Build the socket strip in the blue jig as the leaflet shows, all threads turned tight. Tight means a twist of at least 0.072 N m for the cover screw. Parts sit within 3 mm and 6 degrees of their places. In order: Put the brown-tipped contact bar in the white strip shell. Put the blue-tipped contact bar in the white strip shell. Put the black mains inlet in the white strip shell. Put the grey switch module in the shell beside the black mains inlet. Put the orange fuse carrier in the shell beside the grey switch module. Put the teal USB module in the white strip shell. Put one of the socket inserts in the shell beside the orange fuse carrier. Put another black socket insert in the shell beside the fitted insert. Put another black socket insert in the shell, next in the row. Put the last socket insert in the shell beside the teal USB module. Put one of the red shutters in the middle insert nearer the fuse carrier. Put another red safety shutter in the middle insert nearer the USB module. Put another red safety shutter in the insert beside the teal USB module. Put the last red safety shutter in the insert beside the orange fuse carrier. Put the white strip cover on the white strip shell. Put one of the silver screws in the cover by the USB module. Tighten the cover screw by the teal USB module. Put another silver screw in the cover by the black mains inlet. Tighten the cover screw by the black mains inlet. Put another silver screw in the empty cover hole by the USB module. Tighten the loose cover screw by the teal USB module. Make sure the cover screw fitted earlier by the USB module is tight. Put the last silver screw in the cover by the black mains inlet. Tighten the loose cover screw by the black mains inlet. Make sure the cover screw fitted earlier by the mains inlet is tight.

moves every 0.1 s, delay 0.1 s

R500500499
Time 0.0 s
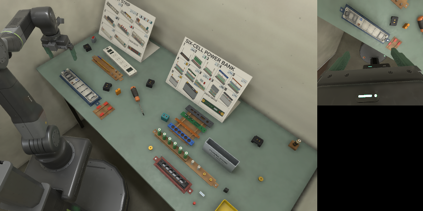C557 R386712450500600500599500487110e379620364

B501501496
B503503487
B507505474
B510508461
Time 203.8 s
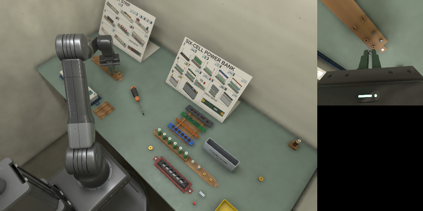C557 R432771479500600500598500520008e422655407

R468489500500462500500
R468490500500461500500
R467492499500461500500
R467493499501462501500
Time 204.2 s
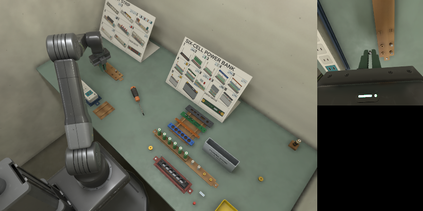C557 R419766479500600500571500570008e415653404

R467494500501462501500
R467494500500462500500
R466495500500462500500
R467496500500462500500
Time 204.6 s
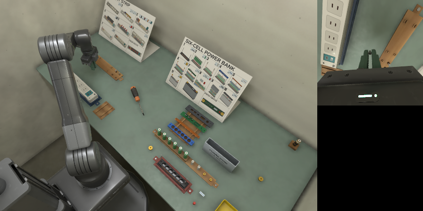C557 R407764480500600500529500596008e408653403

R467496500500462500500
R467497500500462500500
R467497500500462501500
R467497500500461501500
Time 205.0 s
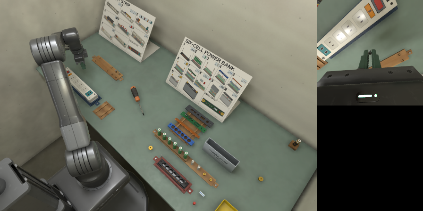C557 R391762480500600500467500594008e401655402

R466498500501461500500
R467499500501462500500
R467499500500462500500
R467500499500462500500
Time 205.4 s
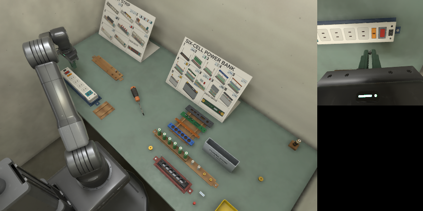C557 R376762481500600500421500561008e394657402

R467502500500462500500
R468503500500462501500
R472507500500466501500
R479510500500471501500
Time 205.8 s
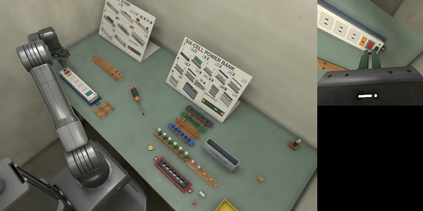C557 R362763481500600500400500509008e387662402

R489511499500483500500
R497508499501494500500
R500504499
hold
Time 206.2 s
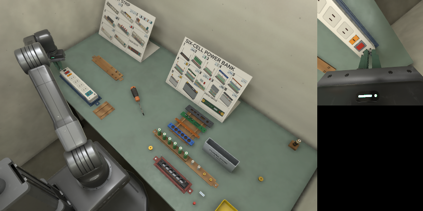C557 R356767481500600500402500482008e383666403

hold
hold
R500505500
R499509500
R499510500
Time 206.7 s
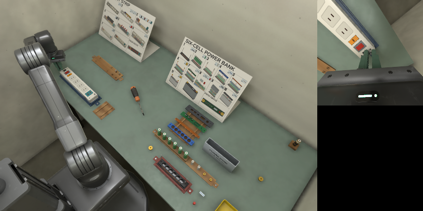C557 R356768481500600501402500482008e383666403

R500507500500500500500
R501507499
R501506499
R501504499
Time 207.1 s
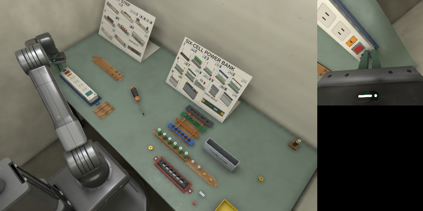C557 R356772482500600500402500482008e382668405

hold
hold
R500503499
R500506499
hold
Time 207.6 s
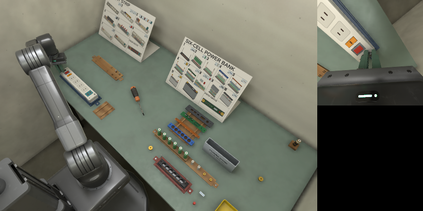C557 R356773482500600500402500482008e382669405

hold
hold
R500502499
R500500499500504500500
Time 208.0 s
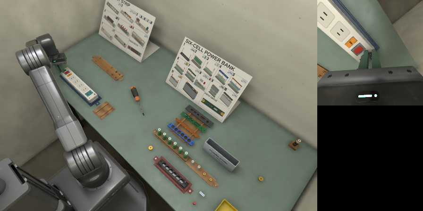C557 R356774482500600500402500482008e382669405

R500500499500522500500
R500500499500543500500
R500500499500554501500
R500500499500556501500
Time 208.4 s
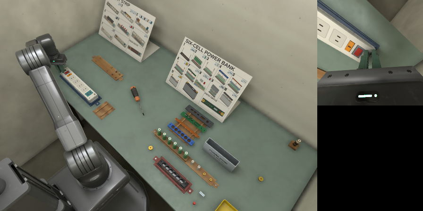C557 R356774482500600500401500513008e382669405

R500500499500556500500
R500500499500555500500
R500500499500555500500
R500500499500556500500
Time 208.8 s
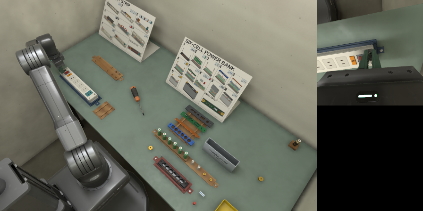C557 R356774482500600500434500575008e382669405

R500500499500556500500
R500500499500555500500
R500499499500555500500
R500499499500556500500
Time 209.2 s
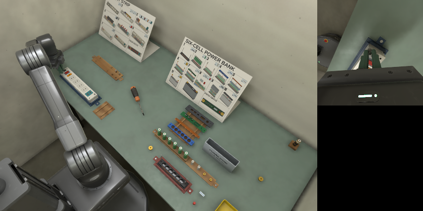C557 R356774482500600500520500598008e382669405

R500499499500556500500
R500499499500555500500
R500499499500555500500
R500499499501556500500
